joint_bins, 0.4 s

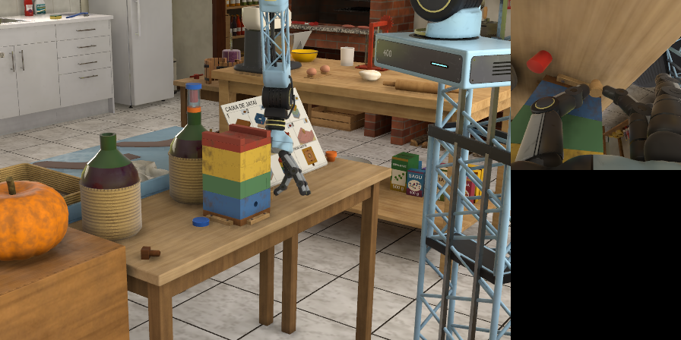R joints 63 72 -12 102 63 29 90, 281 -495 58, 18 22 -96, -79 62 0, 20, tips 0 -23 175, 30 108 170, 0 21 177, -30 107 170. Torso joints 779. Base. Camera 1169 1483 752, -38 -88 -28, -92 39 1

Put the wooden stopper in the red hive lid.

117 99 112 146 109 144 134 9 128 128 128 128 123 130 128 128 128 128 121 131 128 128 128 128
